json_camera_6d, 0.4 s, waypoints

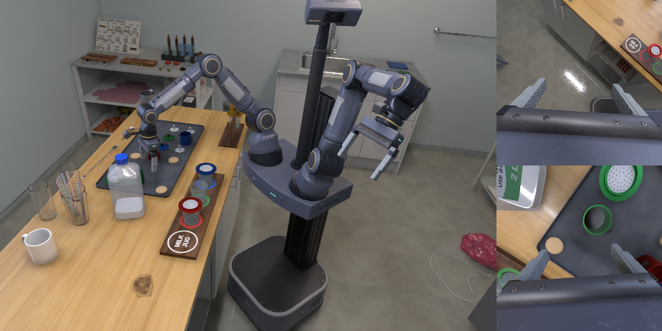R -423 -14 1507, -13 85 51, -59 -48 65, 105. L 296 -5 955, -52 83 21, -54 -51 68, 110. Base. Camera 992, 6 -82 -57
{"right": {"position": [-0.423, -0.014, 1.507], "rotation": [-0.799, 0.217, -0.561, -0.588, -0.481, 0.651], "gripper": 0.105}, "left": {"position": [0.296, -0.005, 0.955], "rotation": [-0.666, -0.241, -0.706, -0.535, -0.505, 0.677], "gripper": 0.110}, "base": [0.000, 0.000, 0.000]}

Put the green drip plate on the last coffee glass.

{"right": {"position": [-0.520, -0.024, 1.529], "rotation": [-0.759, 0.217, -0.614, -0.632, -0.471, 0.615], "gripper": 0.105}, "left": {"position": [0.295, -0.005, 0.955], "rotation": [-0.666, -0.240, -0.706, -0.535, -0.506, 0.676], "gripper": 0.110}, "base": [0.000, 0.000, 0.000]}
